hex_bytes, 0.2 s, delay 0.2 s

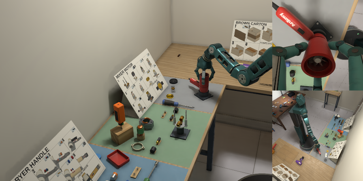R 354 1014 1750, 0 100 0, 69 0 -72, 53, tips 0 -34 152, 31 18 152, -30 17 152. Base. Camera 1134, -4 52 85, 100 8 0

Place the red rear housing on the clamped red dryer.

8008008007EE7F47CEA068007D880E83480D80D7CC80D80D800800800
